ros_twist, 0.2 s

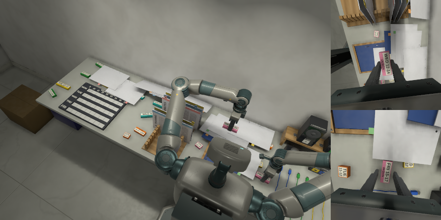R 439 -273 35, 0 0 -100, 99 -12 0, 54. L 513 29 282, 0 0 -100, 100 0 0, 35. Base. Camera -371 29 1387, 57 29 -77, 47 -88 2

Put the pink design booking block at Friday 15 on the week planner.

right_twist: {linear: {x: 0.000, y: -0.002, z: -0.026}, angular: {x: 0.00, y: 0.00, z: 0.00}}
right_gripper: {position: 0.054}
left_twist: {linear: {x: 0.000, y: 0.000, z: 0.000}, angular: {x: 0.00, y: 0.00, z: 0.00}}
left_gripper: {position: 0.025}
cmd_vel: {linear: {x: 0.000, y: 0.000}, angular: {z: 0.00}}
